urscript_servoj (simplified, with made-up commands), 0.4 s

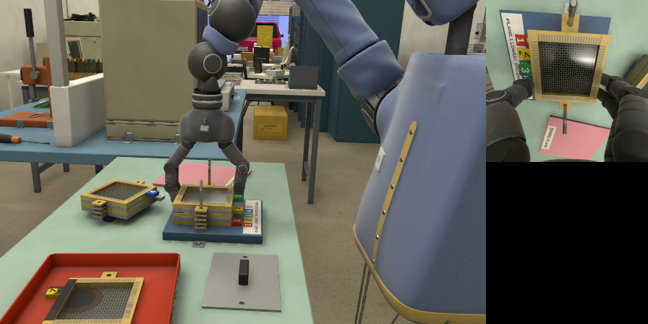R joints 146 17 -125 131 -44 30 -158, 523 -12 59, 0 1 -100, 100 -4 0, 107, tips 0 -67 177, 15 63 178, -15 63 178. Torso joints 462. Base. Camera 455 829 379, -1 -96 -29, -100 0 3
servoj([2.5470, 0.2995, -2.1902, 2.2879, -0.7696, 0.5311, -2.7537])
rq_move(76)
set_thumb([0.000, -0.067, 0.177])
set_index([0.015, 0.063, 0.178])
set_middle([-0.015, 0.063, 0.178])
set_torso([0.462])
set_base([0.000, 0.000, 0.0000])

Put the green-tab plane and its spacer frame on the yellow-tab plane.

servoj([2.5455, 0.3014, -2.1916, 2.2892, -0.7691, 0.5286, -2.7552])
rq_move(70)
set_thumb([0.000, -0.069, 0.177])
set_index([0.015, 0.065, 0.178])
set_middle([-0.015, 0.065, 0.178])
set_base([0.000, 0.000, 0.0001])
